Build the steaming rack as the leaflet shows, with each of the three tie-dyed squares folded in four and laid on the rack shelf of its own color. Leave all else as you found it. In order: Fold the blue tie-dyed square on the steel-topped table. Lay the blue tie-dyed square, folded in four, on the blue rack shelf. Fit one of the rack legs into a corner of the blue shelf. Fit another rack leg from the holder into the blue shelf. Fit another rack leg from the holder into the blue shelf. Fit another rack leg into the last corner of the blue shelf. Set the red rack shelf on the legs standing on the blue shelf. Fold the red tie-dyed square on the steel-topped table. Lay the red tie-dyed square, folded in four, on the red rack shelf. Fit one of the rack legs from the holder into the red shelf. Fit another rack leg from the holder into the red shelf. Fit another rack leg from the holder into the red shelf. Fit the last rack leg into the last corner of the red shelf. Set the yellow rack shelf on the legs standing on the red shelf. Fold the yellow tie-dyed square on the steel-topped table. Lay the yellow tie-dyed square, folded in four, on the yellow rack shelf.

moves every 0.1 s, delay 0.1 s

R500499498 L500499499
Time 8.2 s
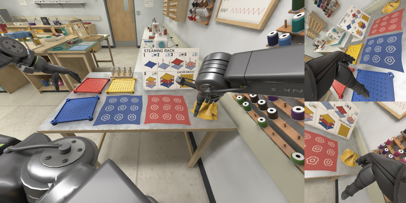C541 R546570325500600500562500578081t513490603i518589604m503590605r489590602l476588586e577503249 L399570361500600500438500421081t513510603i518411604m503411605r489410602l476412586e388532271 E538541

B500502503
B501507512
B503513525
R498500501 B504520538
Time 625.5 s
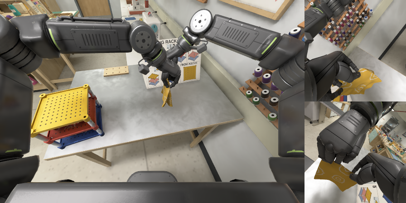C552 R516574348499599489400500501000t514533603i514546604m506538553r492536547l482535543e591537301 L517574328500600505400500500000t513466603i514454604m505462553r492464547l481465543e423524305 E500552

hold
hold
hold
hold
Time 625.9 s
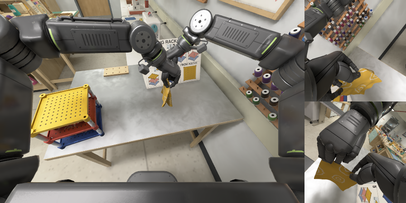C552 R516574348499599489400500501000t514533603i514546604m506538553r492536547l482535543e591537301 L517574328500600505400500500000t513466603i514454604m505462553r492464547l481465543e423524305 E500552

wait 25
R500496499e498495501 L500497499
R500490499e498489501 L500490499e501492501
R500481499e498481501 L499481498e501483501
R499473498e498475501 L499473498e500476500
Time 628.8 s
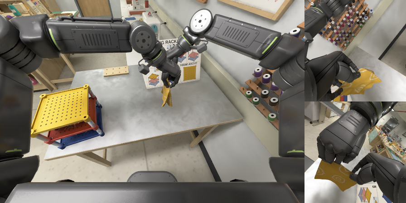C552 R516573348499599489400500501000t514533603i514546604m506538553r492536547l482535543e591536301 L517574328500600505400500500000t513466603i514454604m505462553r492464547l481465543e423524304 E500552

R499467498e498471501 L499467498e500473500
R499466498e498471501 L500467499e501472500
R500470499e498473501 L500470499e501474501
R500473499e498474501 L500473499e501475501
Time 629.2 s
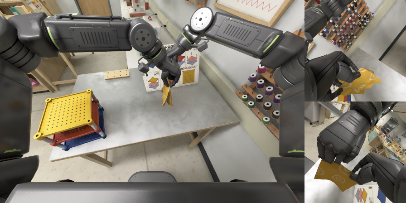C552 R516572347499599490400500501000t514533603i514546604m506538553r492536547l482535543e591536301 L516572328500600505400500500000t513466603i514454604m505462553r492464547l481465543e423524304 E500552

R500476499e499476501 L500475499e500476501
R500481499e499478501 L499481499e500478501
L499489498e500487501
hold
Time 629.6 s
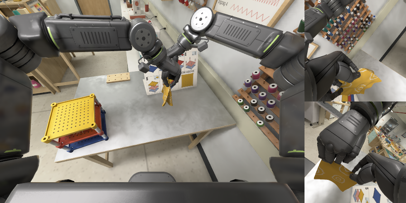C552 R517573348499599490400500501000t514533603i514546604m506538553r492536547l482535543e591536301 L517573328500600505400500500000t513466603i514454604m505462553r492464547l481465543e423524304 E500552

hold
hold
hold
hold
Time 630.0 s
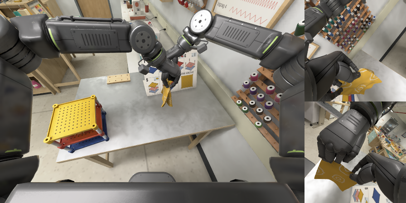C552 R517574348499599489400500501000t514533603i514546604m506538553r492536547l482535543e591536301 L516574328500600505400500500000t513466603i514454604m505462553r492464547l481465543e423524304 E500552

hold
hold
B500502502
R499499499 B500510511
B499524526
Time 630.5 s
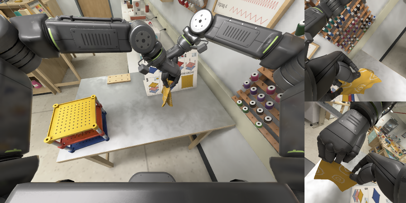C552 R516573348499599490400499501000t514533603i514546604m506538553r492536547l482535543e591536301 L516573328500600505400500500000t513466603i514454604m505462553r492464547l481465543e423524305 E500552

L494499499 B497538542
B496549554
B496555562
B496557563
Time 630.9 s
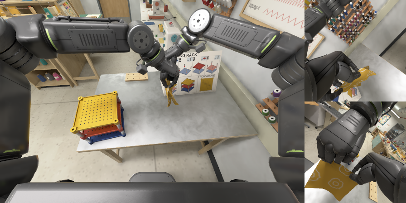C552 R515573347500599489400500501000t514533603i514546604m506538553r492536547l482535543e594536299 L515573328500600505400500500000t513466603i514454604m505462553r492464547l481465543e426524305 E500552

B496554560
B496547552
B497535540
B499521524
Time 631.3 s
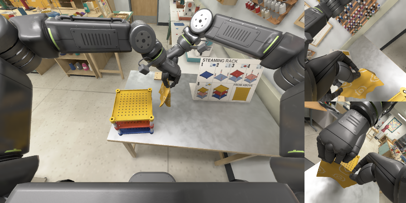C552 R517573347500599489400500501000t514533603i514546604m506538553r492536547l482535543e596536299 L517573328500600505400500500000t513466603i514454604m505462553r492464547l481465543e428524305 E500552

hold
hold
hold
hold
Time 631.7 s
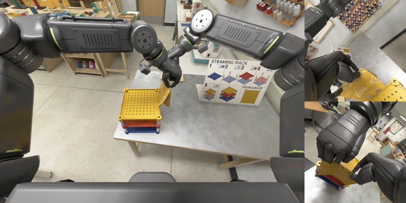C552 R517574348499599489400499501000t514533603i514546604m506538553r492536547l482535543e591536301 L517574328500600505400500500000t513466603i514454604m505462553r492464547l481465543e424524305 E500552

hold
hold
hold
hold
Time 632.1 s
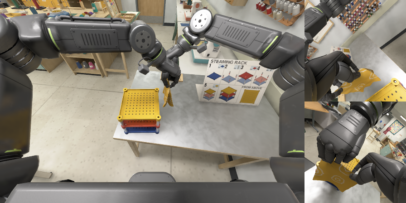C552 R517573348500599490400500501000t514533603i514546604m506538553r492536547l482535543e592536301 L517573328500600505400500500000t513466603i514454604m505462553r492464547l481465543e424524304 E500552

hold
hold
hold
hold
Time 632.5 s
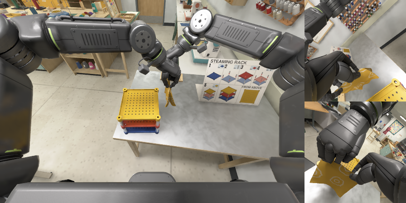C552 R516573348499599489400500501000t514533603i514546604m506538553r492536547l482535543e591536301 L516573328500600505400500500000t513466603i514454604m505462553r492464547l481465543e423524304 E500552

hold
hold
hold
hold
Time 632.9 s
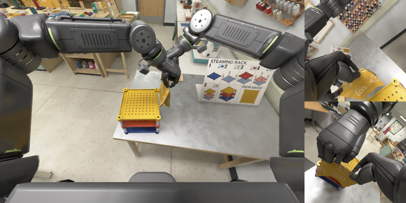C552 R516573348499599489400500501000t514533603i514546604m506538553r492536547l482535543e591536301 L517573328500600505400500500000t513466603i514454604m505462553r492464547l481465543e423524304 E500552

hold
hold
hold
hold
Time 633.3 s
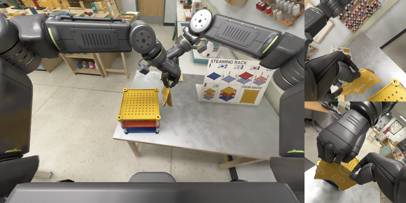C552 R516573348499599489400500501000t514533603i514546604m506538553r492536547l482535543e591536301 L517573328500600505400500500000t513466603i514454604m505462553r492464547l481465543e423524304 E500552

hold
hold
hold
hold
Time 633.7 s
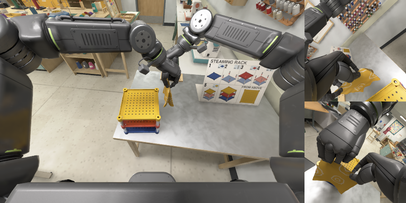C552 R516573348499599489400500501000t514533603i514546604m506538553r492536547l482535543e591536301 L517573328500600505400500500000t513466603i514454604m505462553r492464547l481465543e423524304 E500552

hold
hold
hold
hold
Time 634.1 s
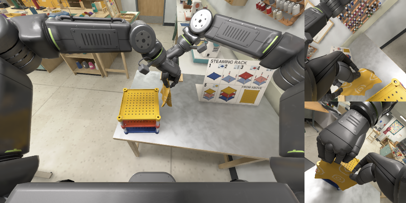C552 R516573348499599489400500501000t514533603i514546604m506538553r492536547l482535543e591536301 L517573328500600505400500500000t513466603i514454604m505462553r492464547l481465543e423524304 E500552

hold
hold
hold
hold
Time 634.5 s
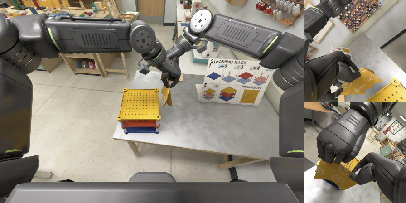C552 R516573348499599489400500501000t514533603i514546604m506538553r492536547l482535543e591536301 L517573328500600505400500500000t513466603i514454604m505462553r492464547l481465543e423524304 E500552

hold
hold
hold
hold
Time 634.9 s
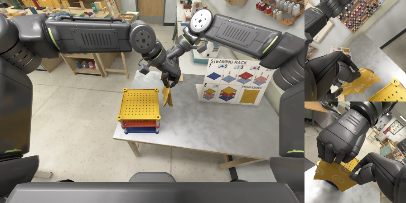C552 R516573348499599489400500501000t514533603i514546604m506538553r492536547l482535543e591536301 L517573328500600505400500500000t513466603i514454604m505462553r492464547l481465543e423524304 E500552

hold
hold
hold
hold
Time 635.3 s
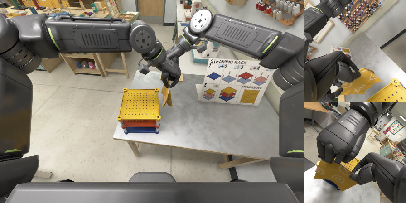C552 R516573348499599489400500501000t514533603i514546604m506538553r492536547l482535543e591536301 L517573328500600505400500500000t513466603i514454604m505462553r492464547l481465543e423524304 E500552

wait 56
R500502499 L499503499
R499506499 L499506499
R499512498 L499512499
R499516498 L499516498
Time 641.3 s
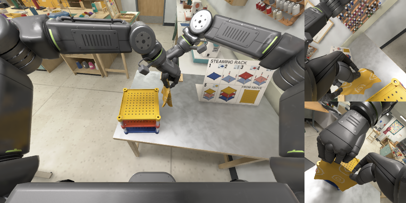C552 R516575348500599489400500501000t514533603i514546604m506538553r492536547l482535543e591537301 L516575328500600505400500500000t513466603i514454604m505462553r492464547l481465543e423525305 E500552

R499519498 L499519498
R499520498 L499520498
R498519498 L498519498
R497517497 L498517498
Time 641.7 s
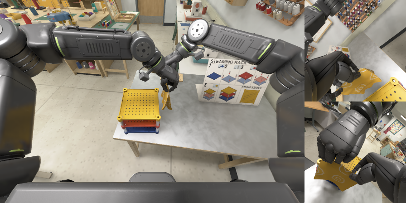C552 R516580347500599489400500501000t514533603i514546604m506538553r492536547l482535543e592539301 L516580328500600505400500500000t513466603i514454604m505462553r492464547l481465543e423527305 E500552

R496514497 L496514498
R495511497 L494512497e497504500
R490509498 L490509498
R486508498e490501506 L486508498
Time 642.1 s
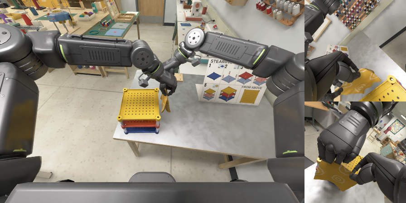C552 R515586347499599489400500501000t514533603i514546604m506538553r492536547l482535543e591542302 L515586328500600505400500500000t513466603i514454604m505462553r492464547l481465543e422530306 E500552

R481507498e486500508 L481507499
R478507499e485501508 L478507499
R477507499e484502508 L477507499
R478506499 L478506499
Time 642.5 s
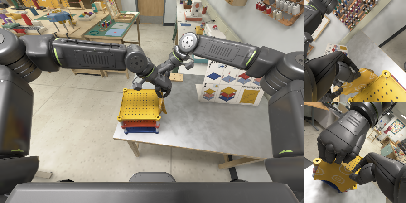C552 R510589347500599489400500501000t514533603i514546604m506538553r492536547l482535543e588543304 L510589328500600505400500500000t513466603i514454604m505462553r492464547l481465543e417531304 E500552

R479506499 L479507499500500500500
R481507499500500499500 L480507499500500499500
R481507499 L481508498
R481508498 L482508498500500499500
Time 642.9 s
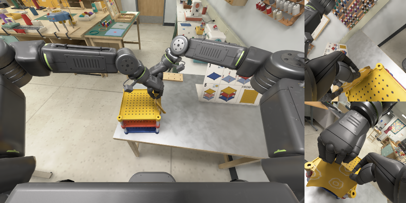C552 R503591347500599489400500501000t514533603i514546604m506538553r492536547l482535543e583543306 L503591328501600505400501500000t513466603i514454604m505462553r492464547l481465543e411533302 E500552

R481508498501500499500 L482508499
R482508498 L482508499500500499500
R482507498500500499500 L482507499
R482507499500501499500 L482508499500500499500e485506491
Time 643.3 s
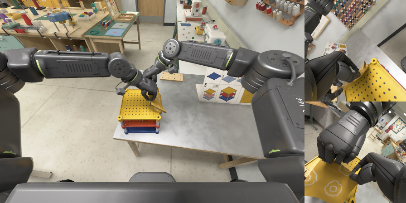C552 R496594347501599489400502501000t514533603i514546604m506538553r492536547l482535543e577544309 L496594328502600505400502500000t513466603i514454604m505462553r492464547l481465543e405537299 E500552

R482508499 L481508499
R482508499501500499500 L482508498500500499500
R482509498501500498500e480500505 L482509498500500498500
R483509498500500498500 L483509499
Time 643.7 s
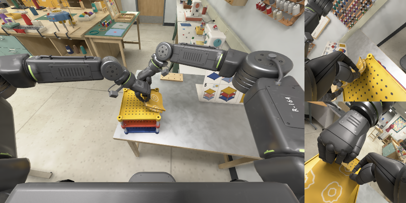C552 R490597347503599489400503502000t514533603i514546604m506538553r492536547l482535543e572545310 L490597328503600505400503500000t513466603i514454604m505462553r492464547l481465543e400539296 E500552

R483509499500500498500 L482509499500500498500
R483509499500500498500 L483510499500500498500
R483510499501500497500 L483510499500500498500
R483510499 L484510499500500498500
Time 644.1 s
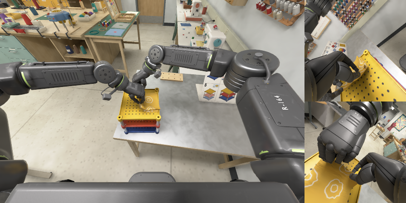C552 R484600347505599489400505501000t514533603i514546604m506538553r492536547l482535543e565546312 L484600328506600505400506500000t513466603i514454604m505462553r492464547l481465543e395542292 E500552

R483510498500500498500 L484510498500500498500
R484510498500500498500 L483510499500500498500
R484510498500500497500 L483511499500500498500
R484510499 L483511499500500497500
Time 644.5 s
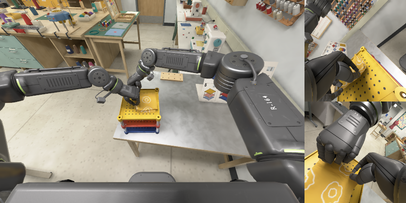C552 R478604347508599489400508501000t514533603i514546604m506538553r492536547l482535543e559547313 L478604328509599505400509500000t513466603i514454604m505462553r492464547l481465543e391546288 E500552

R483510499501500498500 L484511499e490508489
R484510499501500498500 L484510499500500498500e491506490
R485509498501500498500 L485509499500500498500
R487508498500500498500 L487508498
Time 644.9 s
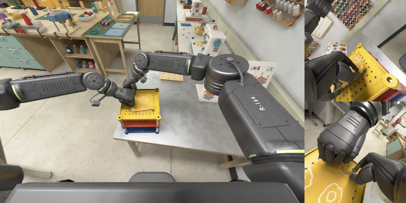C552 R472609347512599489401512501000t514533603i514546604m506538553r492536547l482535543e550550313 L472609328512599505401512500000t513466603i514454604m505462553r492464547l481465543e387550283 E500552

R490506498 L490506498500500499500
R493504499 L493504499500500499500
R497502499
L499501499
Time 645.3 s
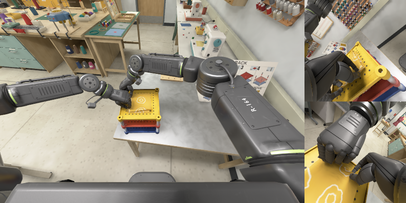C552 R468611347513598489401514501000t514533603i514546604m506538553r492536547l482535543e546551313 L468611328514599505401514500000t513466603i514454604m505462553r492464547l481465543e385551281 E500552

hold
hold
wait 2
L502499499
R502499498 L503499499
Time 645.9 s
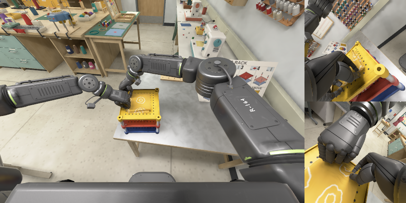C552 R468611347513599489401513501000t514533603i514546604m506538553r492536547l482535543e546551313 L468611328514599505401514500000t513466603i514454604m505462553r492464547l481465543e385552281 E500552

hold
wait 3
Rt500505498i501495498l500499501 Lt501495498i501506498m500500501
Rt499498500i500503500m500499504r500499503l501498502 Lt500503500i500498500m500502503r500501501l500500502
Rt499489501i499511501m500499508r500498507l500499504 Lt500512501i499489501m500501505r500501504l501503504
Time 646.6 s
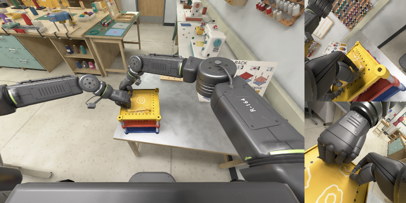C552 R468611347513599489401513501000t514533603i514546604m506538553r492536547l481535543e546551313 L468611328514599505401514500000t513466603i514454604m505462553r492464547l481465543e385552281 E500552

Rt499486501i499514501m500499505l500499504 Lt500515501i499486501m500501505r500502508l501502506
Ri499511501m500500503l500499503 Lm500500504
Rm500500502r500500502l500500501 Lm500500502l500500503
Rm500500503r500500502l501499503 Lm500500502
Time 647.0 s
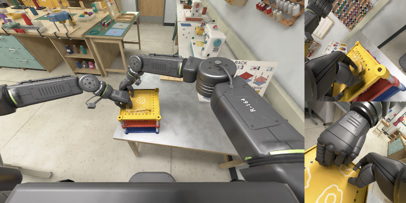C552 R468611347513599489401513501014t513521604i513559605m506536559r492534554l482533547e546551313 L468611328514599505401514500014t513479604i513442605m505463558r492466554l482467548e385552281 E500552

Rl501499502 Lm500500502l500500501
Rl501500502
Lm500500502
Lm500500502
hold
R501498499 L501497499
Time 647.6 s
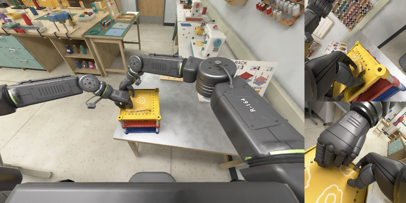C552 R468611347513599489401513501018t513518604i513560605m506536562r492534556l483533550e546551313 L468611328514599505401514500018t513482604i513440605m505464562r492466555l482467550e385552281 E500552

R500494499 L500494499
R500487499 L500487499
R499479499e496487500 L499480498e500497500
R500474499e498489500 L499474498e498489497
